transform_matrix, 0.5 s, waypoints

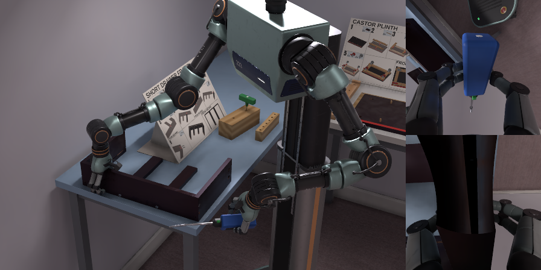R 553 -254 9, -1 0 -100, 80 60 0, 36, tips 0 -27 129, 12 26 131, -12 26 131. L 277 202 91, 8 -54 -84, 28 82 -50, 35, tips 0 29 146, 12 -23 144, -12 -23 144. Base. Camera 1035 1474 1270, -39 -77 -51, -89 45 0
right matrix: -0.598 0.801 -0.006 0.553 0.801 0.598 0.003 -0.254 0.005 -0.003 -1.000 0.009; gripper: 0.036; thumb: 0.000 -0.027 0.129; index: 0.012 0.026 0.131; middle: -0.012 0.026 0.131
left matrix: -0.955 0.285 0.082 0.277 0.198 0.819 -0.539 0.202 -0.220 -0.498 -0.839 0.091; gripper: 0.035; thumb: 0.000 0.029 0.146; index: 0.012 -0.023 0.144; middle: -0.012 -0.023 0.144
base: 0.000 0.000 0.000

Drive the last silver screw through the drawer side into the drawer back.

right matrix: -0.598 0.801 -0.023 0.543 0.802 0.598 0.000 -0.254 0.014 -0.019 -1.000 -0.011; thumb: 0.000 -0.027 0.130
left matrix: -0.808 0.586 -0.057 0.216 0.545 0.707 -0.450 0.233 -0.223 -0.395 -0.891 0.057; gripper: 0.021; thumb: 0.000 -0.010 0.128; index: 0.012 0.009 0.129; middle: -0.012 0.010 0.128
